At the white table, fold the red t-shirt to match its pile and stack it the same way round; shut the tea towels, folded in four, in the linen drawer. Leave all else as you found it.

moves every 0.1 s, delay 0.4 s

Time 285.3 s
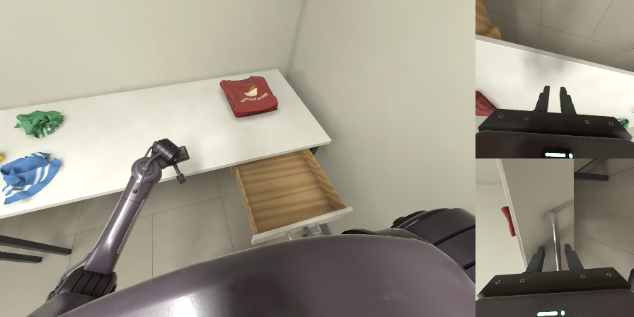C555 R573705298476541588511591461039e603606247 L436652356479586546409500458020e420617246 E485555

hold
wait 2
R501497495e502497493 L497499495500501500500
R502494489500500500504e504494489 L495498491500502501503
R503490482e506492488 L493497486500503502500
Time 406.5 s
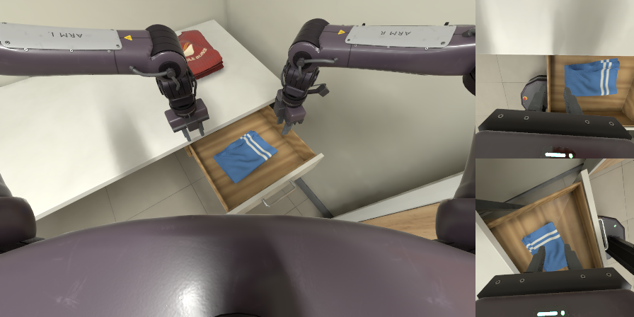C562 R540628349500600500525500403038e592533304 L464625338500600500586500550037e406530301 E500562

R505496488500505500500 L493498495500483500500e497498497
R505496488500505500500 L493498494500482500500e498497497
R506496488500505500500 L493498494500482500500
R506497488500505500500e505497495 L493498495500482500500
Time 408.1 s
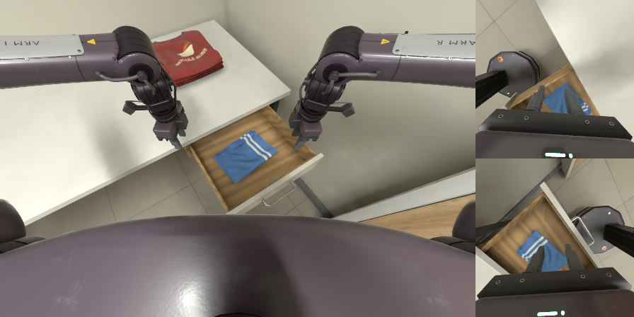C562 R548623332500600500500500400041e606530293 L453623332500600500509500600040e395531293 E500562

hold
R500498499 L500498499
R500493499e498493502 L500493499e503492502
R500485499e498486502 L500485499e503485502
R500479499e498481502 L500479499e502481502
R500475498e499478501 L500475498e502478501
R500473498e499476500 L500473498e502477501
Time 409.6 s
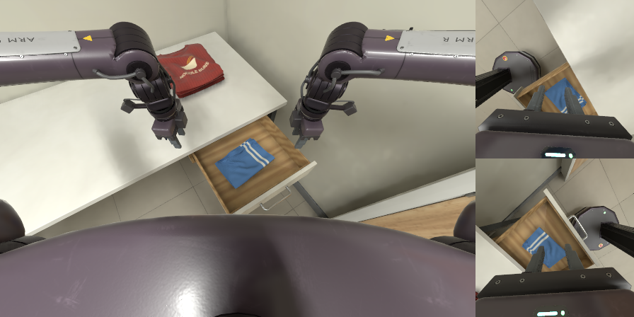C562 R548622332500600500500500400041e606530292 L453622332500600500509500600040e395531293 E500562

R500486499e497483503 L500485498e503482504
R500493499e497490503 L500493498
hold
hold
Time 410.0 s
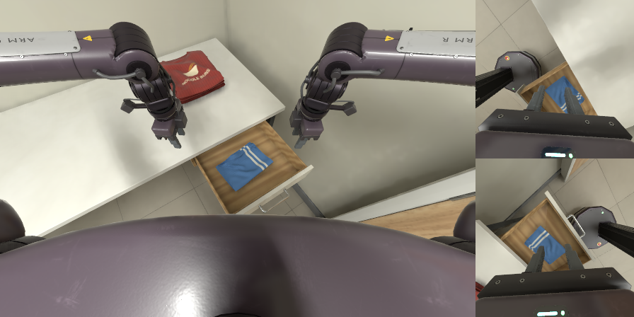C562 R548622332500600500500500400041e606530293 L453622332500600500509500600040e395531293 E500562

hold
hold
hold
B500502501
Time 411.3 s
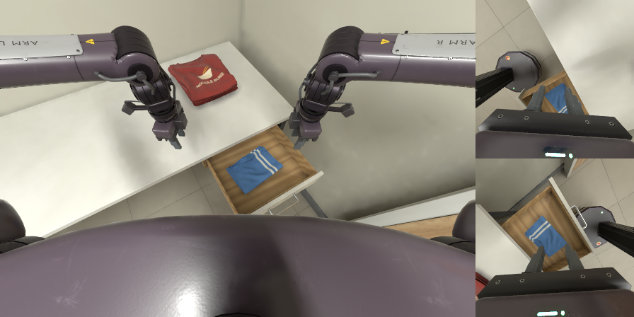C562 R547623332500600500500500400041e607530292 L452623332500600500509500600040e396530293 E500562

B508555540
B508558543
B508561545
B509563546
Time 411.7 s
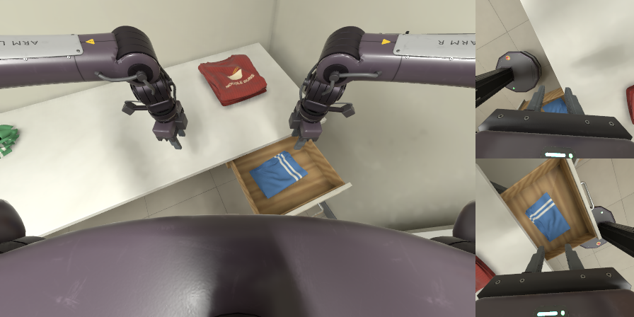C562 R548623332500600500500500400041e609530291 L453623332500600500509500600040e398530294 E500562

B510565547
B509566548
B509566549
B509565548
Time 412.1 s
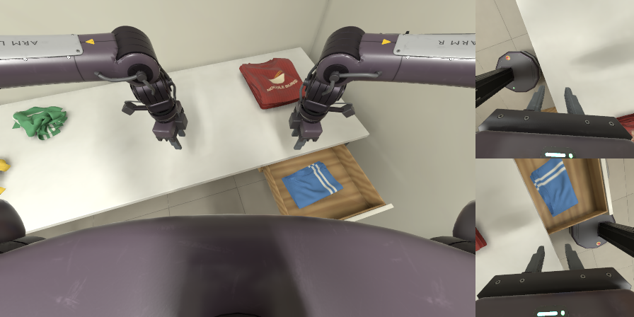C562 R548623332500600500500500400041e610530290 L453623332500600500509500600040e399530294 E500562

B509565547
B509563546
B509561545
B508558543
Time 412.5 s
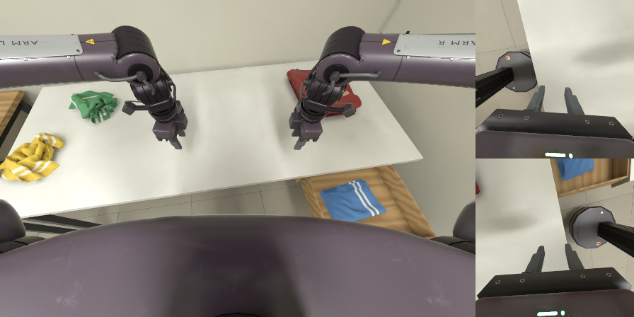C562 R548623332500600500500500400041e611529289 L453623332500600500509500600040e400530294 E500562

B508555540
B508551538
B507547535
B506542531
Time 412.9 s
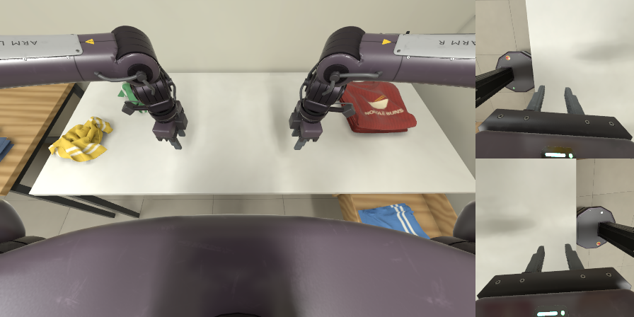C562 R548623332500600500500500400041e611529290 L453623332500600500509500600040e399530294 E500562

B506537527
B506532523
B505526519
B503520514
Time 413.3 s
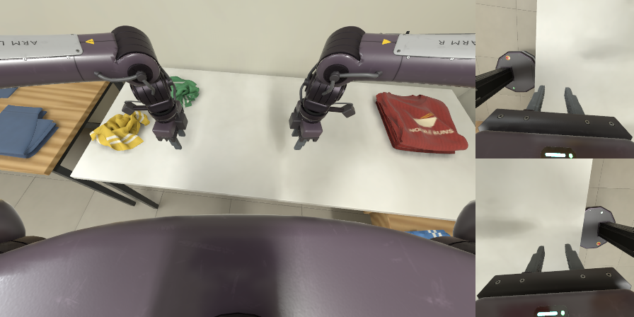C562 R548623332500600500500500400041e610529291 L453623332501600500509500600040e399530293 E500562

B502513510
B501507506
B501504502
B501506498
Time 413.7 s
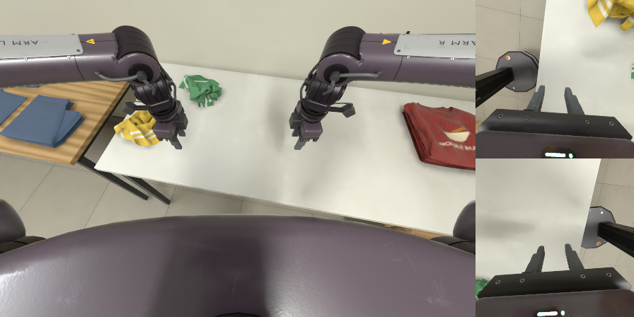C562 R549623332500600500500500400041e609530292 L454623332501600500509500600040e397530293 E500562

B502513496
B504521494
B505529493
B506536492
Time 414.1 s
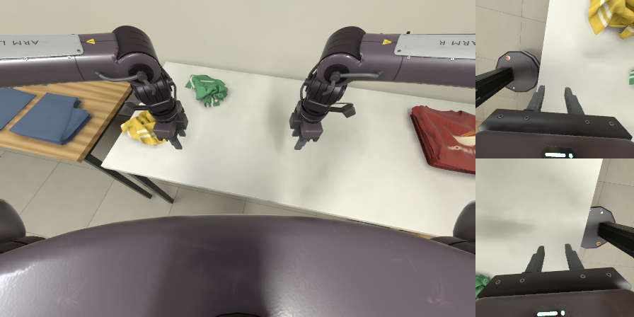C562 R548623332500600500500500400041e606530293 L453623332500600500509500600040e395530293 E500562

B508541490
B509546488
B509551487
B510555486
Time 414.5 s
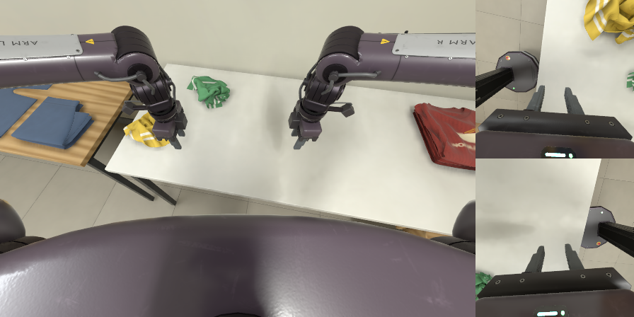C562 R547623332500600500500500400041e606530293 L452623332500600500509500600040e395530292 E500562

B511558485
B511561485
B511563485
B512563484
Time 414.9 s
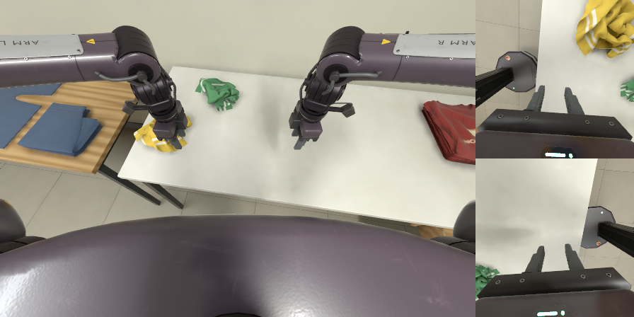C562 R548623332500600500500500400041e608530293 L453623332500600500509500600040e397530292 E500562

B512562484
B512562485
B511560485
B511557485
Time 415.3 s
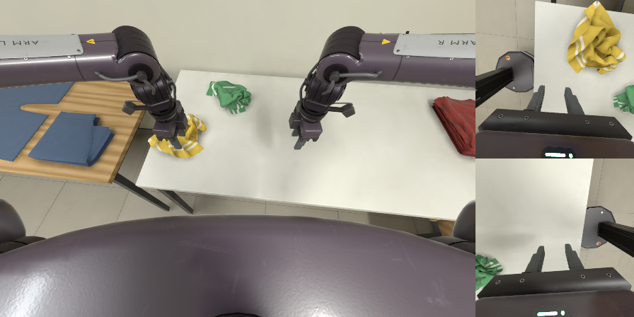C562 R548623332500600500500500400041e609530293 L453623332500600500509500600040e398530292 E500562

B510553486
B509549488
B508544489
B507538491
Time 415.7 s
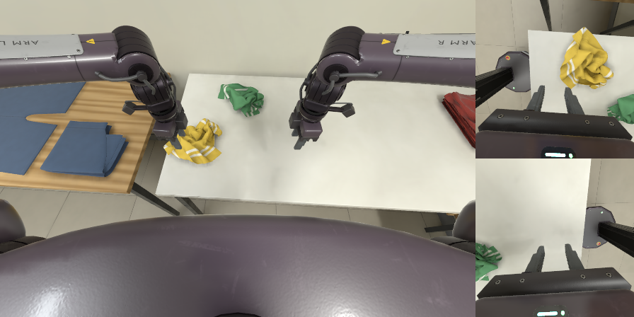C562 R548623332500600500500500400041e609530293 L453623332500600500509500600040e398530292 E500562

B505531492
B504524494
B503517496
B502510497
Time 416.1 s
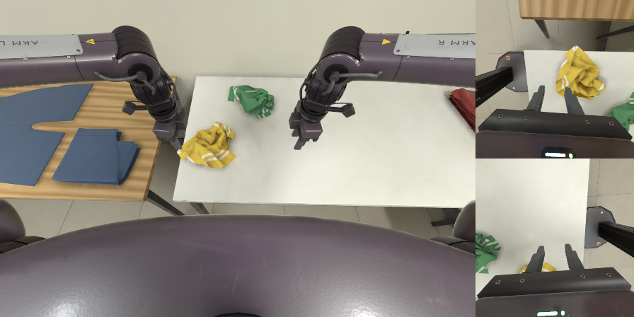C562 R548623332500600500500500400041e609530293 L453623332501600500509500600040e397530292 E500562

hold
hold
hold
hold
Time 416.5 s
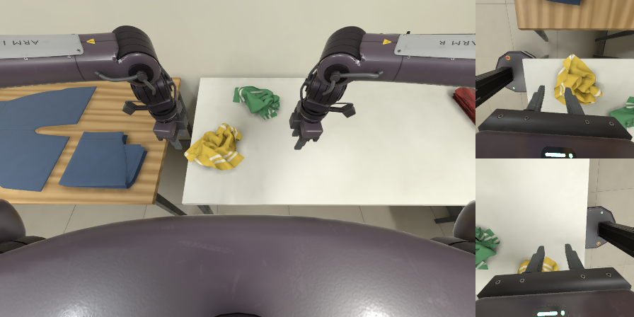C562 R549623332500600500500500400041e608530293 L454623332501600500509500600040e396530293 E500562

hold
hold
hold
hold
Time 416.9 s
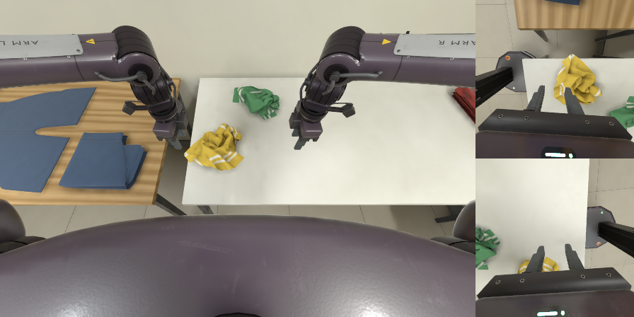C562 R548623332500600500500500400041e605530293 L453623332500600500509500600040e394530293 E500562

hold
E500499
E500494
E500491
E500492
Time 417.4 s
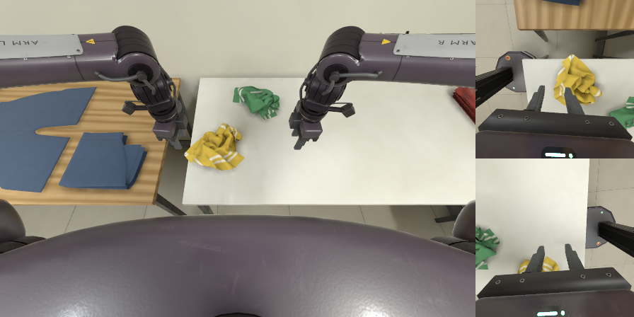C562 R548623332500600500500500400041e606530293 L453623332500600500509500600040e395530293 E500562

hold
hold
hold
hold
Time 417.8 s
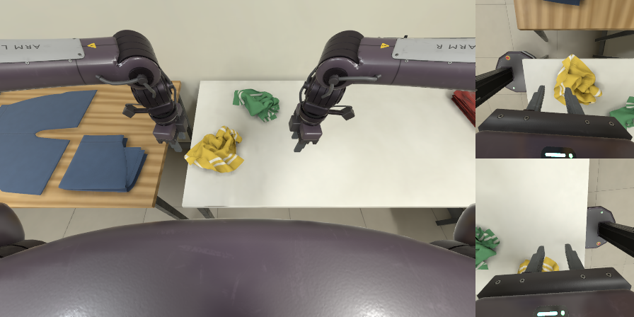C561 R548624332500600500500500400041e606530293 L453623332500600500509500600040e395530293 E500561

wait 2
R496502500500498500500 L499503500
R491506502500495500500 L499507501500501500500
R486510503500493500500 L498511502
R482514504500490500500 L497514504501501500497
R478517507500487500500 L497518505501502500500
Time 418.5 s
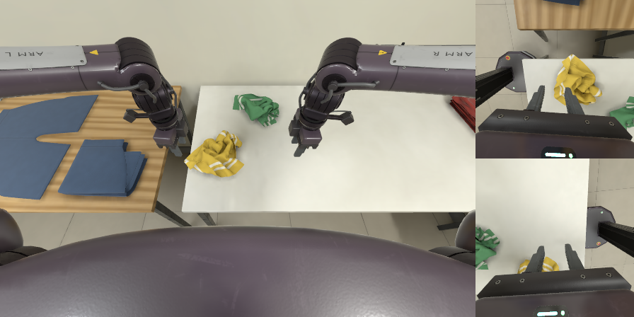C560 R548624332500600500500500400041e606530292 L453624332500600500509500600040e395531292 E500560

R475519508500486500500 L497522505501503500500
R472520508501485500500 L496523506502503500500
R472521507501485500500 L496523507502502500500
R473521507500485500500e468509517 L497523506501502500500
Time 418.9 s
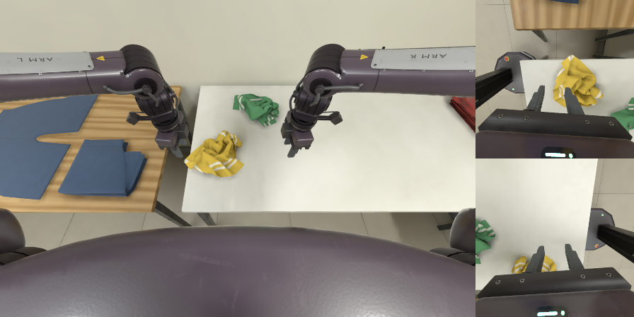C560 R542628333500600500511500401041e601532297 L452628333500600501510499599040e395533293 E500560

R473521508500485501500e467509515 L498522505501502500497
R474521508501485501500 L498522505501502500500
R474521507501485500500 L497523505502503501500e508508507
R475522508501485500500 L498523505
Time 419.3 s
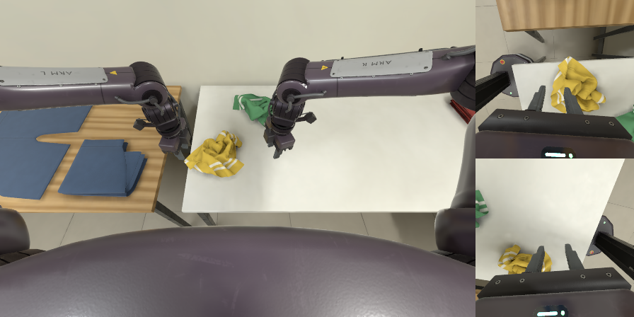C560 R531637337500600500533500406041e589536305 L451639336500600502514498599037e396538295 E500560

R477525508500486500500 L499522505502502500500
R479528509500488500500 L499523504502502500500
R480529508501489501500 L499523503501502500497
R484526506501490501500 L499520503501502500500
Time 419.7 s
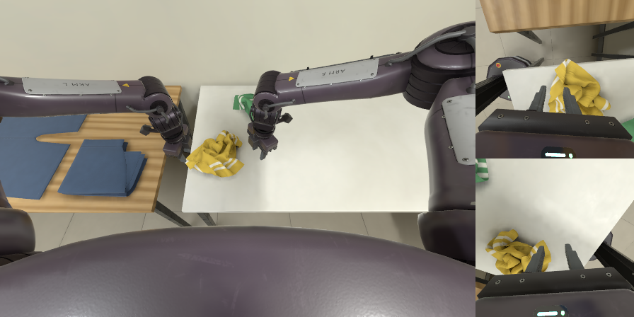C560 R519647341500600500554500416041e576540311 L450649339500600504518496598034e399542298 E500560

R488522505500492500500 L500516502
R492517504500494500500 L501511501501501500500e501516500
R494511503501496501500 L501508500501501500500
R498505501501498500500
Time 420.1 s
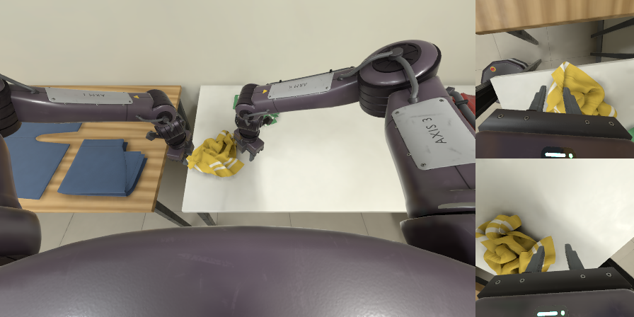C560 R509659345500600500569500428041e563548313 L449659341500600505521495598034e401547300 E500560

R500501499 L501500499
hold
hold
hold
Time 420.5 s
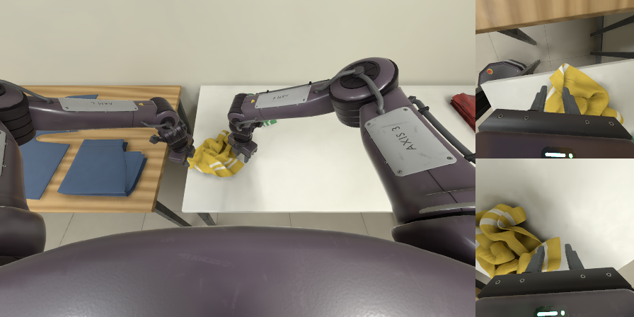C560 R504667348500600500576500435041e555553313 L449666342500600507523494597031e402552300 E500560

hold
R502499499 L501498499
hold
hold
